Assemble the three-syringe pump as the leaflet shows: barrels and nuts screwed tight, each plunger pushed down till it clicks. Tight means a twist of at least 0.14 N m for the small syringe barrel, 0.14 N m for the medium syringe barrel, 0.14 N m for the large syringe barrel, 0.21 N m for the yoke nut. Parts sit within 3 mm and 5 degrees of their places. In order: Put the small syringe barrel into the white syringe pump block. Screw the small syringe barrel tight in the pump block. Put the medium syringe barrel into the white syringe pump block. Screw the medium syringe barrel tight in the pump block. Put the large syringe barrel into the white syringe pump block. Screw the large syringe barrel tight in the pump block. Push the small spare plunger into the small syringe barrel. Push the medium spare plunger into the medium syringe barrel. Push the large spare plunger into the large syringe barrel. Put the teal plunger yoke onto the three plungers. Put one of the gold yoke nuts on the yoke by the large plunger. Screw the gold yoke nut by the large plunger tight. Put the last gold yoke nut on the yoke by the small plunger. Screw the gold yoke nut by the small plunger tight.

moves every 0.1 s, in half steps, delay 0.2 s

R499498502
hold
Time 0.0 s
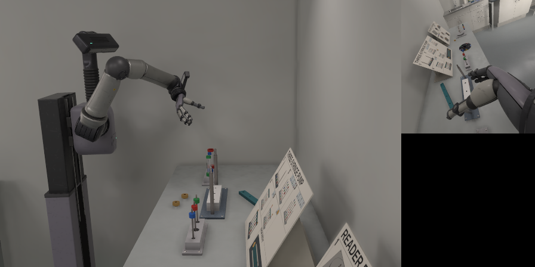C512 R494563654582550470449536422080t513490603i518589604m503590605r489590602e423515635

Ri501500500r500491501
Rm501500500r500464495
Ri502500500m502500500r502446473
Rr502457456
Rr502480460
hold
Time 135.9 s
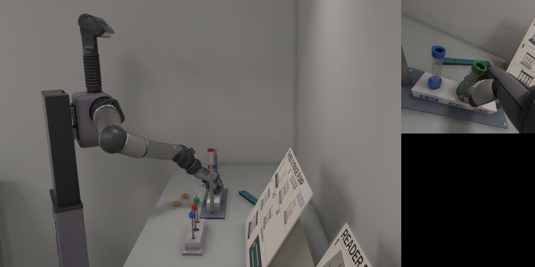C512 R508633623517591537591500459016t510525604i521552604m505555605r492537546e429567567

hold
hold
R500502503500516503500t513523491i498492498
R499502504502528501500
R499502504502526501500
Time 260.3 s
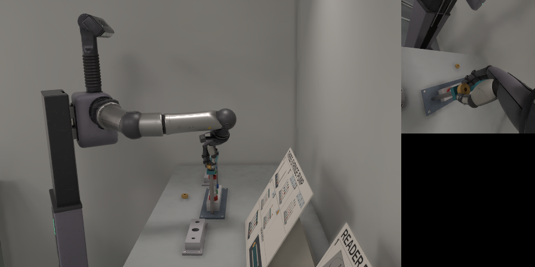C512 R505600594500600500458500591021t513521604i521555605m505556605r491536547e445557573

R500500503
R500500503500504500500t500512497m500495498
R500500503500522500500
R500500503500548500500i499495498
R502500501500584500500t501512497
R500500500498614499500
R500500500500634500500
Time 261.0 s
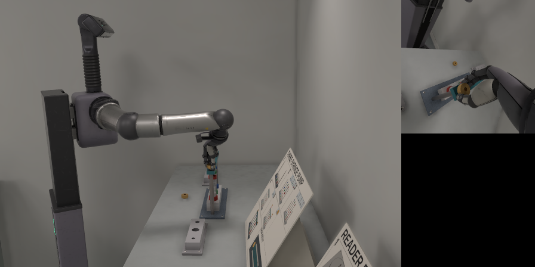C512 R505600594500600500473500596021t512522604i521554605m505556605r491536547e443558572

R499500502501642498500
R500500503501644498500
R499500502501644498500
R500500503501640498500
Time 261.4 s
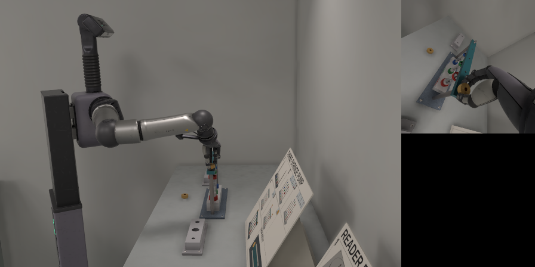C512 R505600594499600499545501589021t512522604i521555605m505556605r491536547e427562566

R500500500501636498500
R500500503501634498500
R499500502500634497500
R502500501500638497500t503511498i498493499m500493498
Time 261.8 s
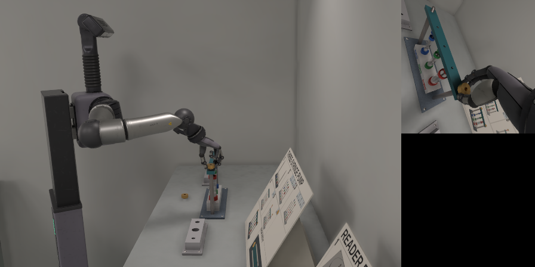C512 R505600594499600500595501530021t512523604i521555605m505557605r491536547e414561564

R500500500498642499500
R500500500498644499500
R500502500497646500500t502510497i499493498
R499502502497630500500t501505499i500497499m500497499
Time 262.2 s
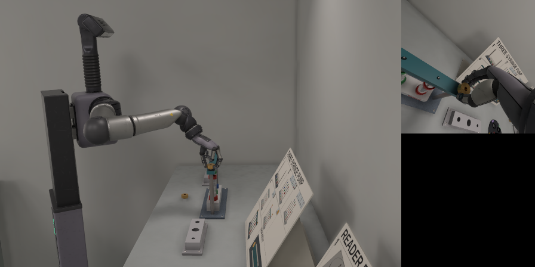C512 R505600594499600501589501454021t513523605i520556606m505556605r491536547e418559564

R499500502497608500500t499500500i500501500m500501500
R499500502496572502500t500499500i500503500m500503500
Rt500498500i500504500m500504500
Rt501497500i500504500m500504500
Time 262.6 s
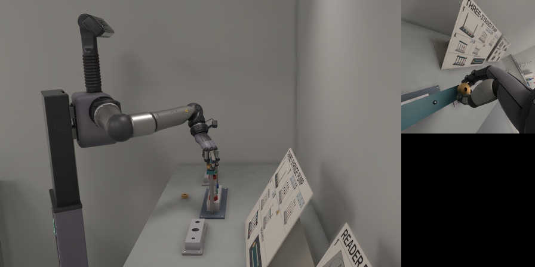C512 R506600594501600501538501408023t512521605i521556605m505557605r491536547e435558568

Rm500501500
hold
Rr500499503
R499498502500494500500m500500501r501498505
R499498502500474500500i499500500r501498506
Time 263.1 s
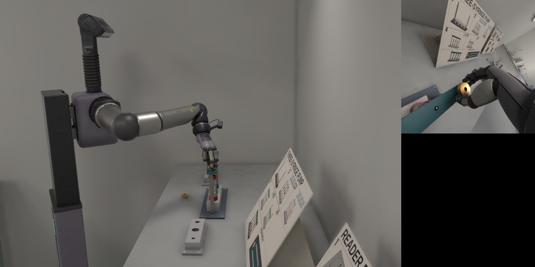C512 R506600594500600500528500404030t513518605i521560605m505560605r491536547e439558570

R499498502500444500500m500501500r500499505
R497498503500408500500
R497498503501382498500r500500502e400502469
R497498503501366498500
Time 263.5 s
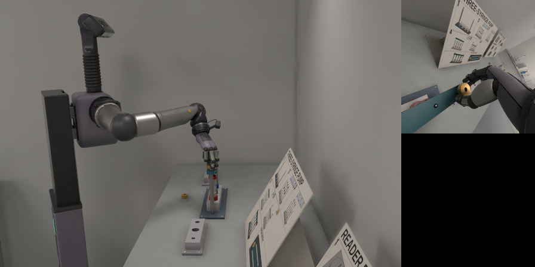C512 R506600594499600500540500408030t513518605i520561605m505560606r492534553e436558569

R499496502501360498500
R499496502500358497500
R500496500500360497500
R500496500501364496500
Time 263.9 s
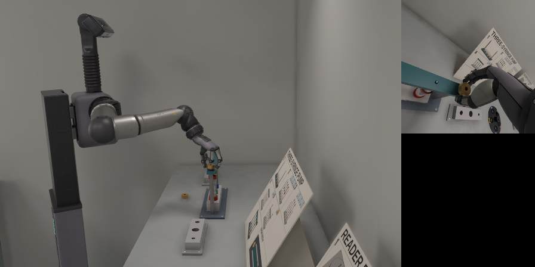C512 R505600594498600501590502456030t513518605i520561605m505561605r492534555e420559565

R503496500501368496500
R503496500501366496500
R503496503501360498500
R502496504501356498500
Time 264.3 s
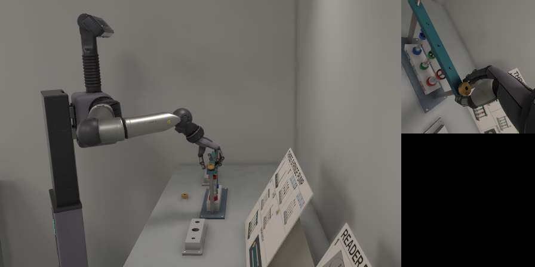C512 R505600594499600500595501533030t513518605i520561605m505561605r492534555e413560564

R500494506503354497500
R500494506503354497500
R502496504503356497500t500504500i500496500m500497500
R502496504501376498500t500506500i500495500m500495500
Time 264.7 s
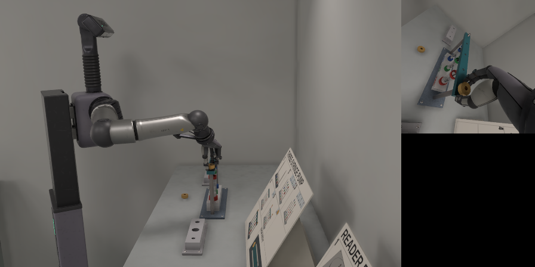C512 R505600594499600499543501590030t513518605i520561605m505561605r492534555e425561566

R500496503500404500500i500495500
R497498503500458500500t499501500i500494500m500495500
R497498503500512500500t499501499i500499499m499500500
R497500500500568500500t500507498i500497499m500499499
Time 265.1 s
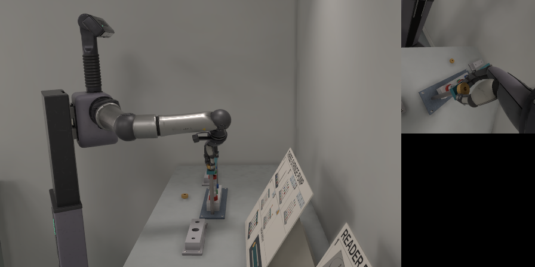C512 R506600594500600500471500596024t513521605i520557606m505557605r492534555e442558571

R497500500500608500500t501513497i499496499m500498499r500500498
R497498500500632500500t502515496i499494498m500495498
R497498503500642500500t503514497i499493498m500494498r500500497
R497498503500644500500t504513497
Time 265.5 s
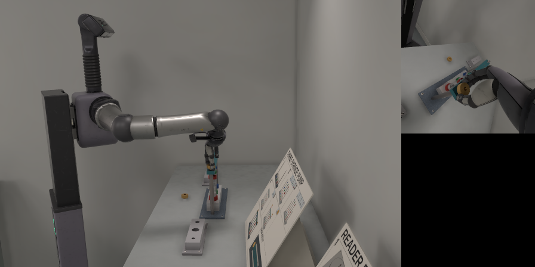C512 R506600594500600500494500600022t511522604i520556605m505557605r492534555e437559569

R497498503501644498500r500500498
R497498503501640498500r500500498
R499498504501636496500
R499498504500634497500t504512497r500500498
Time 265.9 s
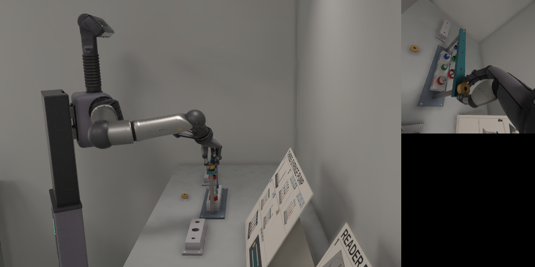C512 R506600594499600499569502573021t511523604i520556605m505556605r492534552e419562565

R499498504500636497500
R499498504500638497500
R500498503498642496500t505512497r500501498
R500498503498644496500
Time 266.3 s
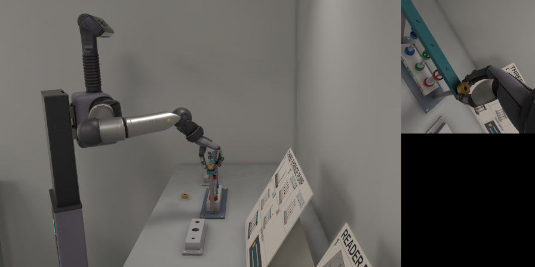C512 R505600594498600500600502504021t512523604i520557605m505557605r492534549e414559564

R502498504497646497500
R502498504497632497500t501506499i499496499m500497499r500500501
R502496504496610499500t499500500i500501500m500501500r500499501
R502496504496560499500t499499500i500502500m500502500
